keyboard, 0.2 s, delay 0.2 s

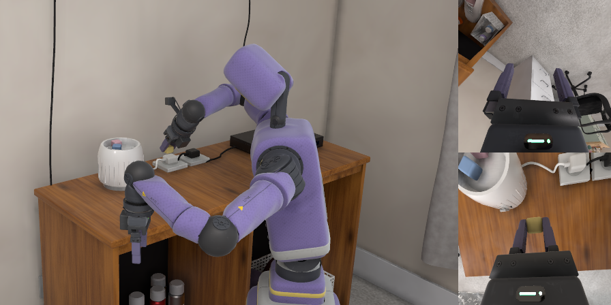R -149 674 1881, -42 77 48, 75 0 66, 25. L -167 728 1343, 0 100 0, -5 0 -100, 68. Camera 814, 2 34 94, 100 -4 0

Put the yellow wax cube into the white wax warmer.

R> a14 r5 w4 q8 x5
